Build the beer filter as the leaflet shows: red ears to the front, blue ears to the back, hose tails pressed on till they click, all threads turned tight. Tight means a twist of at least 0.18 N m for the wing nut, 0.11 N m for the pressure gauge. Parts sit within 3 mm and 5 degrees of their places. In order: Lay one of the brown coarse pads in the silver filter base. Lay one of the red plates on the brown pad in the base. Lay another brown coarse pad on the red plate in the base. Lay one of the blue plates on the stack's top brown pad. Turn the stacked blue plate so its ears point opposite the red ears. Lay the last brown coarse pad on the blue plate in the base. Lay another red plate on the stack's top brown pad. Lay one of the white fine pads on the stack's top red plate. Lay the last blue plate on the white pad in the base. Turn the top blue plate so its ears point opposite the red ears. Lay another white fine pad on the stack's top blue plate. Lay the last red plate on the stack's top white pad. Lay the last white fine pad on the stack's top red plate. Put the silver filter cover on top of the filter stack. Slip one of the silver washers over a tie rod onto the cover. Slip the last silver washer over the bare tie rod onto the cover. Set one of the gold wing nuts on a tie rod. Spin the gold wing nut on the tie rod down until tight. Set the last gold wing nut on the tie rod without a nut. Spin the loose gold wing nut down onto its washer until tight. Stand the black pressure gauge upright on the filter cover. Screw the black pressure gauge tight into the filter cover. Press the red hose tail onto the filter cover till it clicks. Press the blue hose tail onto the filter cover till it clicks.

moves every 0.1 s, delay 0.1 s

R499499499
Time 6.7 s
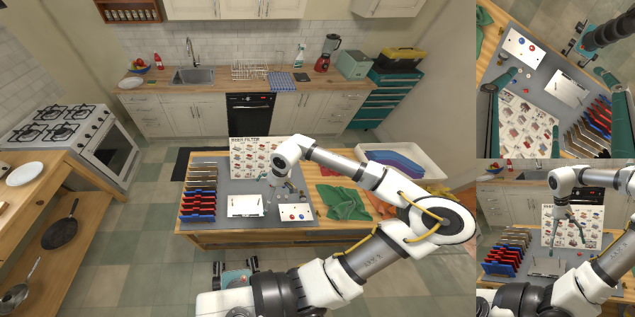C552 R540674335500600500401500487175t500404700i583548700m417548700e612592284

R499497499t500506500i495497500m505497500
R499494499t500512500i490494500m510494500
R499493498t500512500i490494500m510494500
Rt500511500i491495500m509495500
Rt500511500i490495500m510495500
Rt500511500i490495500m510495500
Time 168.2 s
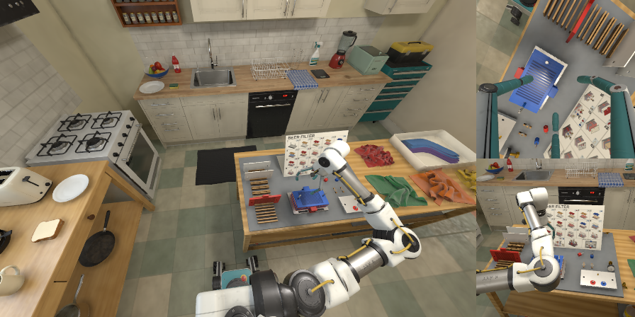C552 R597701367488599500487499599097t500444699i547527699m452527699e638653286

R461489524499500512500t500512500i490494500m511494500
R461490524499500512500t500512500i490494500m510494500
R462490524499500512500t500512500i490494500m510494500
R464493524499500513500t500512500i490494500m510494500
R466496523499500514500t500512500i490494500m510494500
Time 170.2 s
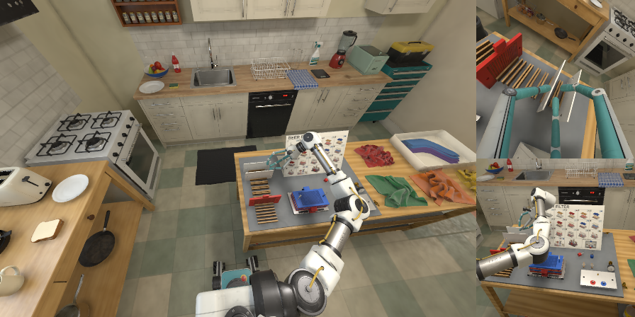C552 R550707398430571490487501599023t500481700i516509699m484509699e618663314

hold
hold
hold
hold
R499503498
R498508498
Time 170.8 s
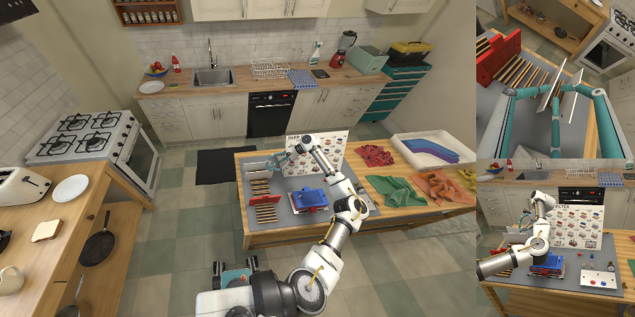C552 R550709398430571491487500599023t500481700i516509699m484509699e618664314

R496517497
R494523497
R492525496e498509502
R490522497t500503500i498499500m502499500e498507501
R491515497t500506500i496498500m504498500
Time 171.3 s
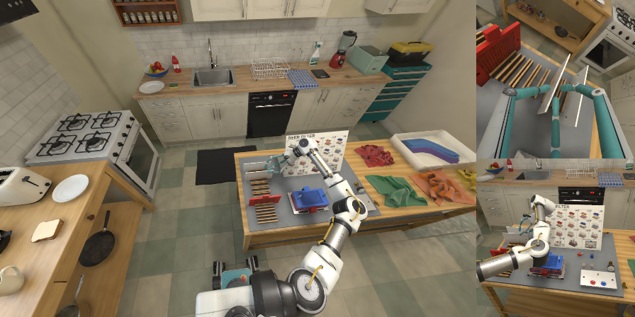C552 R548717397430571491487500599023t500482700i516509699m485509699e618666313

R493509497
R495504498t500506500i496498500m504498500
Rt500506500i496498500m503498500
Rt500506500i496498500m503498500
Rt500506500i496498500m504498500
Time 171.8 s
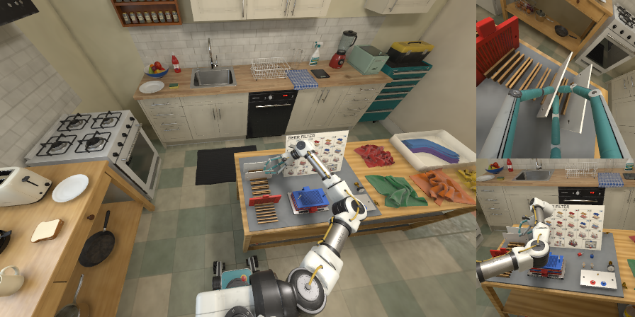C552 R546720397430571491487500599008t500491700i510506700m490506699e618667313

Rt500503499i498498499m502498499
Rt500507496i492494496m508494496
Rt500512494i486490493m514490493
Rt500514494i485489493m514490493
R499497499t500514495i489490495m511491495
R499491499i490490495m510490495
R499483499
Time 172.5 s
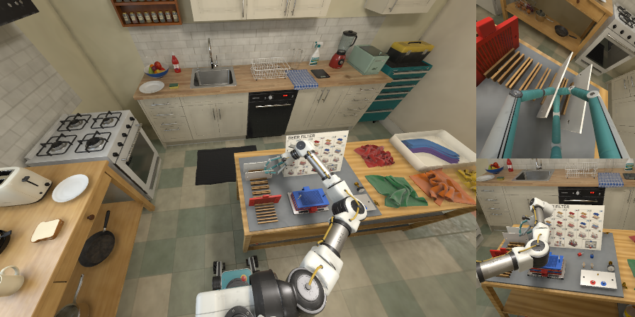C552 R546720397430571491487500599001t500493699i505505698m495505697e618667313

R499468498m509490495
R499454498
R499442498i491489495m509489496
R500436498e497476506
R501436496501500501500
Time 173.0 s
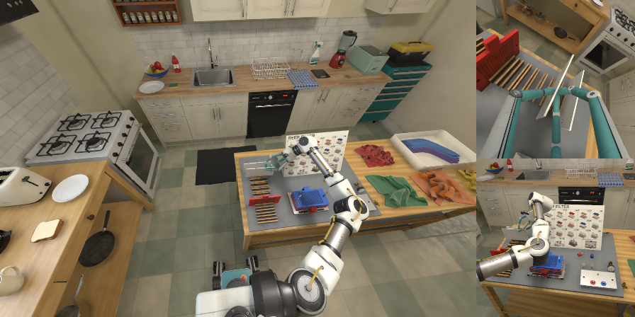C552 R546706397430571491487500599001t500493699i505505698m495504698e618662314

R505440494503500501500
R514452486509500502500i492488495m508489495
R524464479515500502500
R533476471520500503500
R538485467523500503500i487492494m512492494
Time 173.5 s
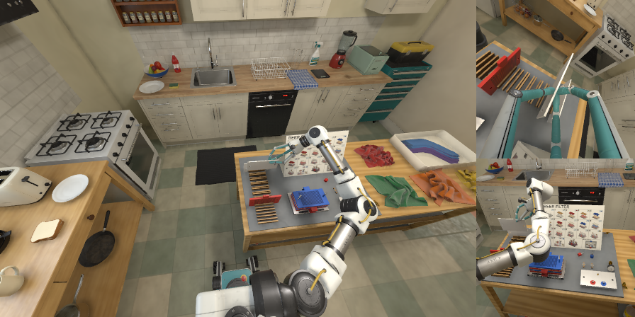C552 R551687394429570498487490599001t500492699i505504698m495504698e626656305

R540489465524500503500
R541492464525500503500
R541492464525500503500
R541493464525500504500
R541493464525500504500
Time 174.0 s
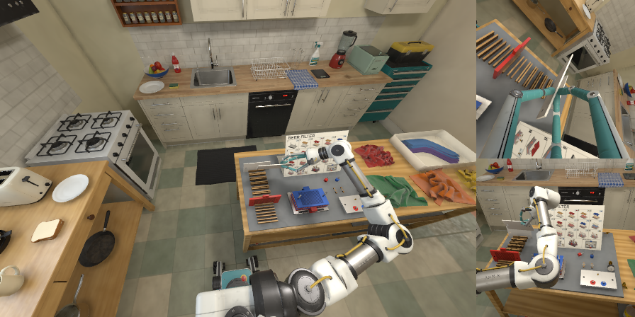C552 R567683383426564520489458590001t500493699i505505698m496505698e641656277

R541494465526501504500
R541496465526501503500
R541500465526501503500e506487429
R541509466525500503500
R541516467525500503500
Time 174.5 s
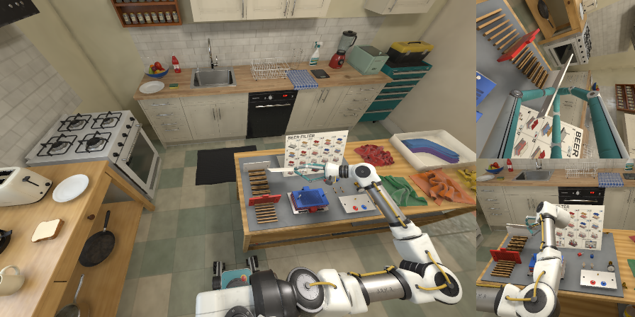C552 R583681372423549541493430571001t500493699i505505698m496505698e646650248

R542522466525500503500
R542525466526501503500e496514454
R543527466526501503500e494530456
R543528466527500503500e493547462
R542528466526500503500
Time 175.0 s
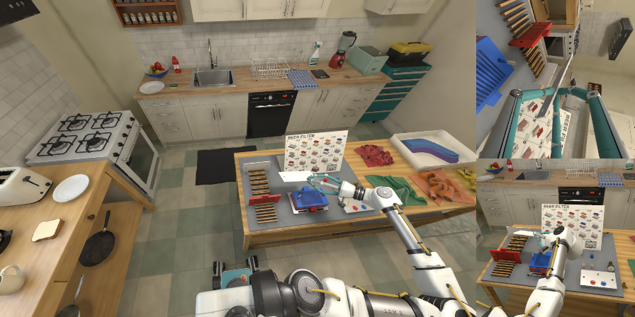C552 R599689361421529555497410544001t500493699i505505698m496505698e644656229

R541528467526500503500e489561475
R540529467525500503500e486566481
R538529469525500503500e484569488
R532527473522500503500e484563496
R524524479517500502500e485554502
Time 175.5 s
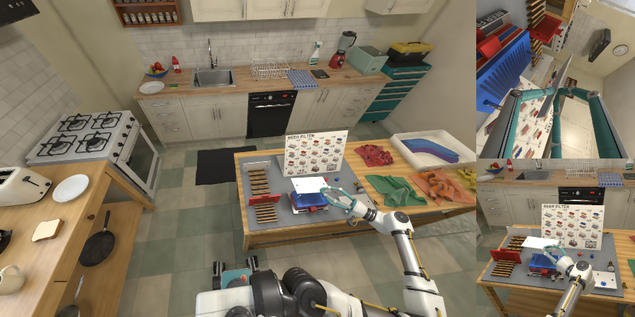C552 R616698349421505561502401511001t500493699i505505698m496505698e639680220

R515518486511500501500e487543504
R507512492e491529505
hold
hold
hold
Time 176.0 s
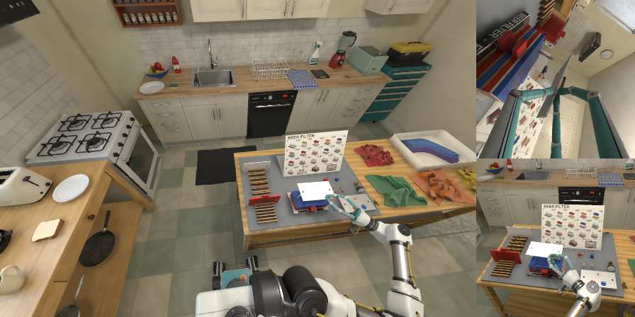C552 R621704345421496561504400498001t500493699i505505698m496505698e635691220

R499499500500500500500
hold
hold
R499504500499500499500e499506505
R499511500498499497500e496514507
R498516500498499495500e494519508
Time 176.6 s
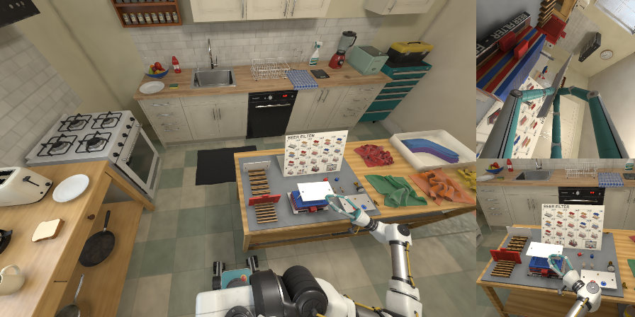C552 R622705345421497561503400499001t500493699i505505698m496505698e635692221

R498518501498499495500e493521509
R498515501498500496500e493519508
R498511501e494517508
R498506500e495515507
R498503499e495514506
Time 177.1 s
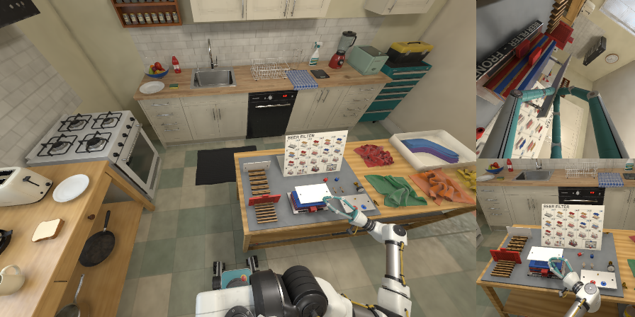C552 R621712346420502560498400501001t500493699i505505698m496505698e632699223

Re496510505
R500500498
hold
R500500499
R499499501
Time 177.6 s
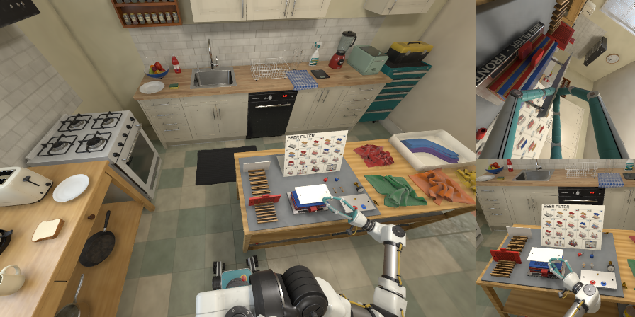C552 R621713345420502560498400501001t500493699i505505698m496505698e631702223

R498500501
R498501500
R498502499
R499502498
hold
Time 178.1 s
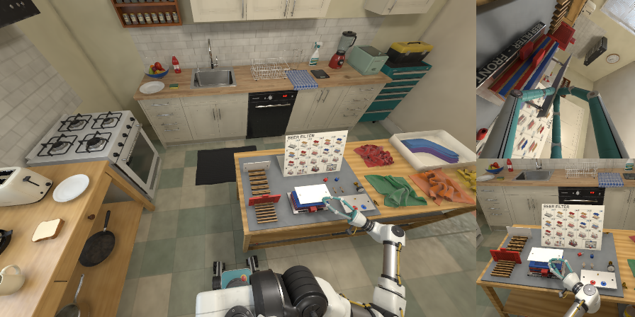C552 R621713346420502560498400501001t500493699i505505698m496505698e631702223

R499500499
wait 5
R498498500
hold
hold
R499499500
hold
hold
Rt500510496i491493496m508493496
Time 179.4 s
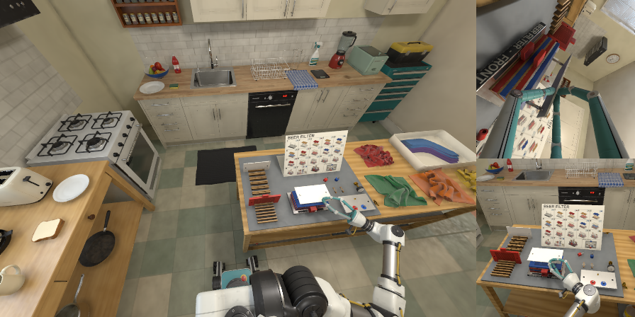C552 R621714346420502560498400501001t500493699i505505698m496505698e631702223

R499500499t500503499i497498499m503498499
R499501499499500499500t500499500i501500500m499500500
R498503499499500498500t500499500i501501500m499501500
R497503500496500495500t500498500i502501500m498501500
R497503501494500492500t500498500i502501500m498501500
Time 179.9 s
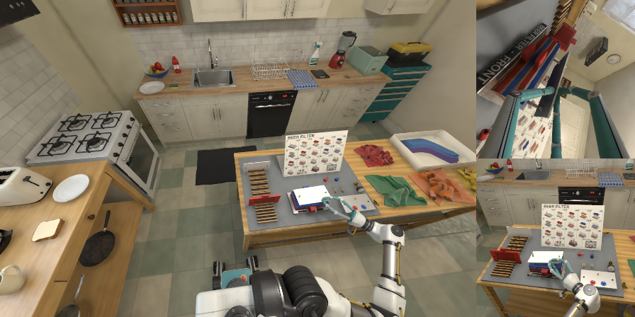C552 R621715346420504560496400502005t500490699i506507698m494506698e631702223

R497502500492500489500t500494500i506502500m495502500
R499502499491500489500t500488500i511505501m489505501
R503500496492500490500i510504501m490504501
R508500492494500493500i507502501m492503501
R512499490
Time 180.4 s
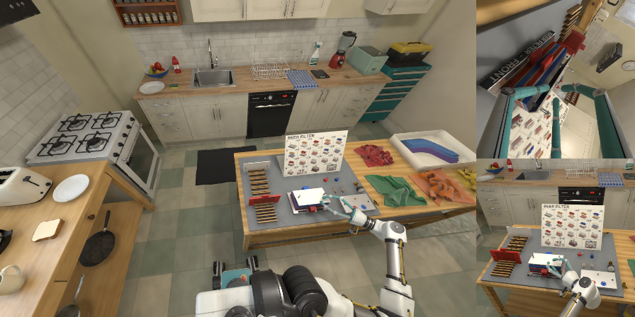C552 R622717345422521559483402512029t500478699i518511699m483511699e634695221

R513499488
R511498490
R508498492
hold
hold
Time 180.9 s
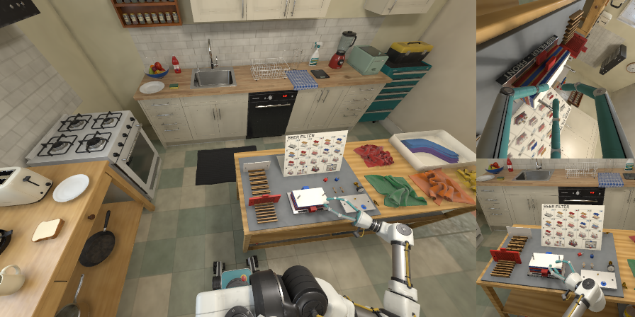C552 R627717342422523559482403514031t500477699i519511699m481511699e634694220

hold
hold
R499491499497500500500t500502500i498499500m502499500
R499482497493501499500t500503499i496498499m504498499
R498465496485502499500t500508498i490494497m509494497
R494451495478502498500t500501500i499499500m501499500
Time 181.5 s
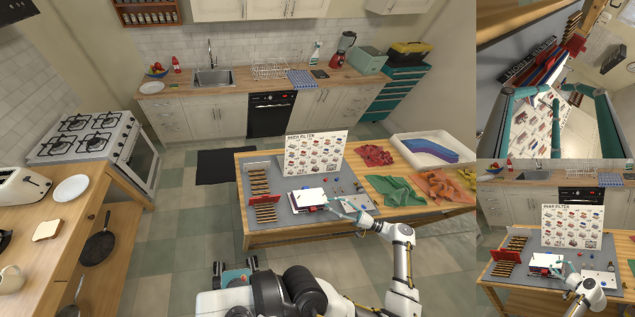C552 R627715341423525558482403518025t500480699i516509699m484510699e635690219

R483447498473503498500t500504499i494497498m505497498
R471451502471503498500t500497501i505503502m496502502e514459505
R455462508471504499500e513464512
R443471512471503499500e513467518
R434477516471504499500m498501501e513469524
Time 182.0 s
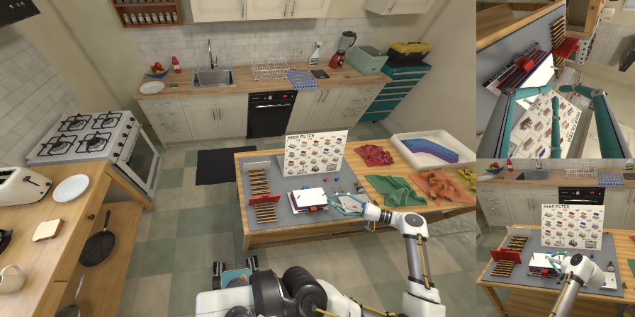C552 R619699341426547549480416551024t500481699i516509699m484509699e640675220

R430481517471504498500
R429483518471504498500
R430485518471504499500
R431492518471503499500
R431501518471504499500
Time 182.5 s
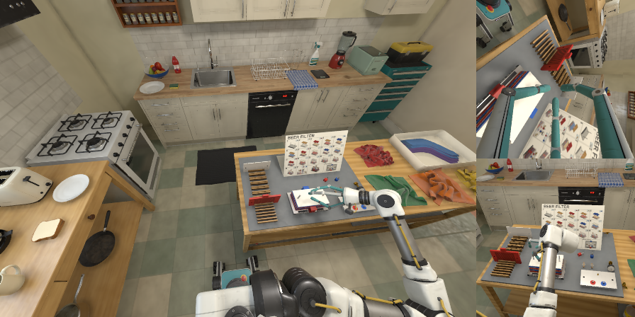C552 R593693346430564530481443580025t500481699i516510700m483509700e645662236

R433511519471504499500
R434519519471504499500
R436524519472503499500
R439527518473503498500
R446527516476503498500
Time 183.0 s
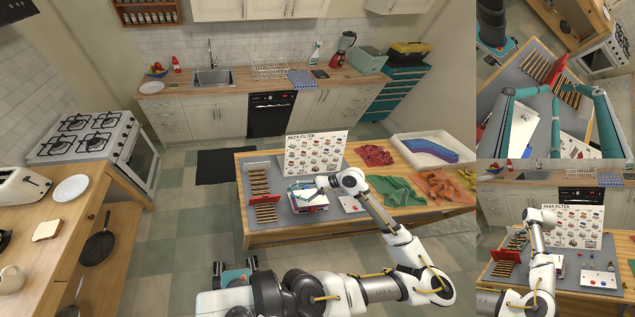C552 R568699352432573506484478596025t500481699i516510700m483509700e645655263

R455526512480503498500
R469520507487502499500
R482514503
hold
hold
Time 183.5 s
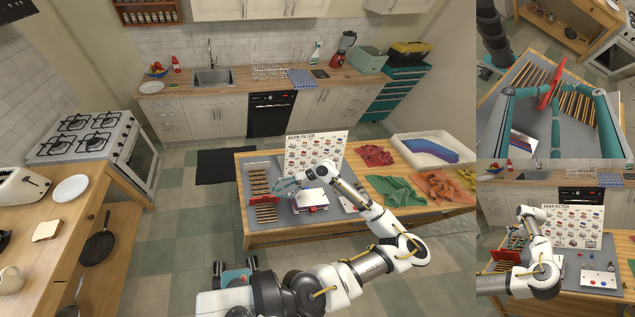C552 R554708354434574491487500599025t500481699i516510700m483509700e641654277

hold
R499499499500500500500
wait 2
R498503498
R497509498
R496518497
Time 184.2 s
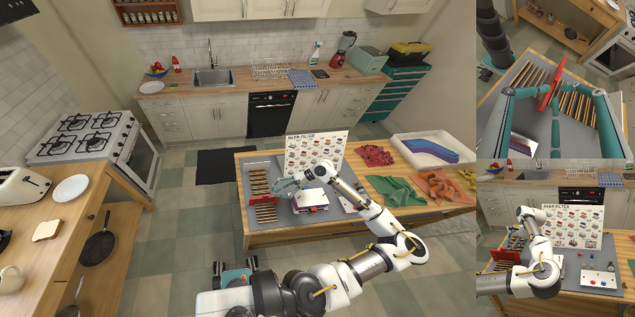C552 R554709354434574491487500599025t500481699i516510700m483509700e641654278

R494525497
R492526497
R491523497t500501501i498498500m503498500
R491516497t500504501i496497500m505497500
R493509497t500504500i495497500
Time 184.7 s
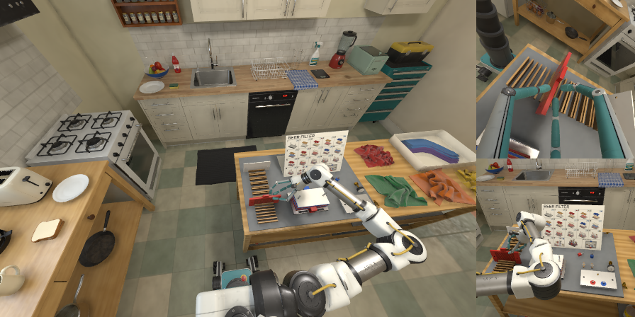C552 R552718354434574491487500599023t500481700i516509700m485509700e641655278

R495504498t500506500i495498500m505497500
Rt500506500i495498500m505497500
Rt500501500i496498500
Rt500512495i485491493m515491493
Rt500525489i471482484m529482484
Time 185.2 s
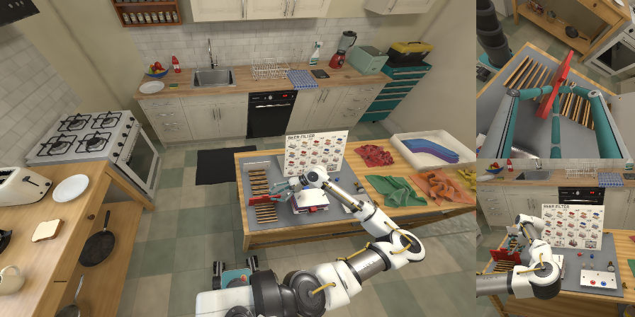C552 R550720353434574491487500599011t500486700i509506700m491506700e641656279

Rt500533485i466478479m535478478
Rt500533484i468477479m533476478
Rt500533484i468476479m533475478
R499497499i468475479
R499492499t500531485m532474478
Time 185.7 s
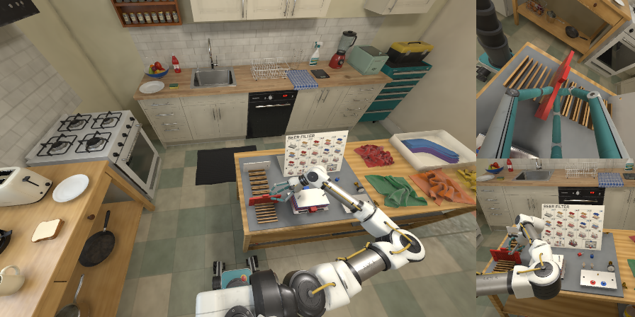C552 R550720353434574491487500599003t500489698i503505697m496505698e641656279

R499483499
R499467499i469474479e501493499
R499452499e500491500
R499440499i466477477m531474478e500489500
R499435498m535478477e500490500
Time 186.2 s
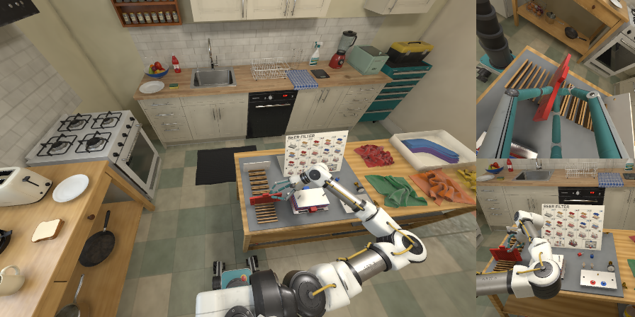C552 R550711353434574491487500599003t500488698i503505697m496504697e641653278

R502435498502499501500e499490499
R506439496504500501500
R514451495509500502500m535477477
R522465492515500502500
R531477490520500503500
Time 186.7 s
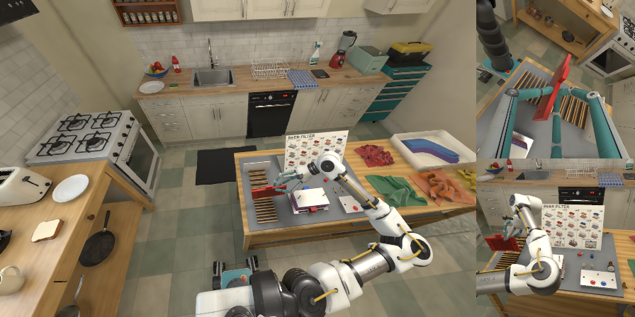C552 R553688353433574495487494599003t500489697i503505697m496505697e642651274

R536485489524501504500
R538488489525501504500
R538490489526501504500
R538491489526501504500e503523436
R539492489526501504500
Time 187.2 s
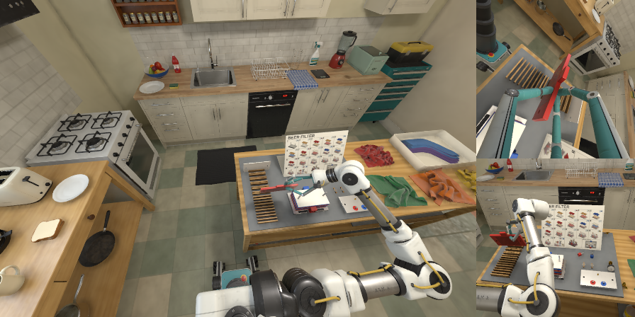C552 R566683352429568519489463592003t500489697i503505697m496505697e646657252

R539492489526501504500
R538493489526501504500
R538496490526501504500t500531486
R538500490526501504500
R539508490526501504500e486533455
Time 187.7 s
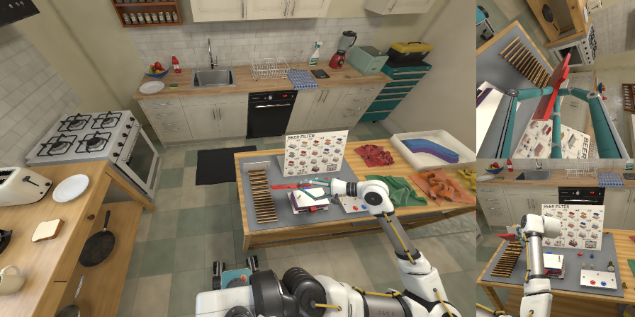C552 R581680350426553541493433574003t500489697i503505697m496505697e644667230

R539515490526501504500e484536459
R538521491527501504500e482541465
R538524491527501504500e480545471
R538526491527501504500
R538526492526501504500
